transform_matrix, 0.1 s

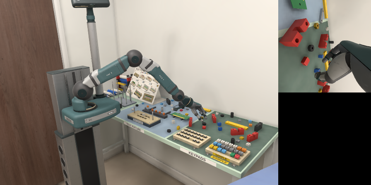R 469 596 933, 62 8 -78, -12 99 1, 20, tips 15 22 124, 15 72 125, 7 43 74. Base. Camera 1138 -514 1518, -72 62 -30, 67 74 -6
matrix: -0.774 -0.115 0.623 0.469 -0.086 0.993 0.076 0.596 -0.627 0.005 -0.779 0.933; gripper: 0.020; thumb: 0.015 0.022 0.124; index: 0.015 0.072 0.125; middle: 0.007 0.043 0.074
base: 0.000 0.000 0.000

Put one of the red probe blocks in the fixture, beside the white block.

matrix: -0.825 -0.051 0.563 0.468 -0.026 0.998 0.052 0.598 -0.564 0.028 -0.825 0.932; thumb: 0.016 0.022 0.124; middle: 0.007 0.043 0.075
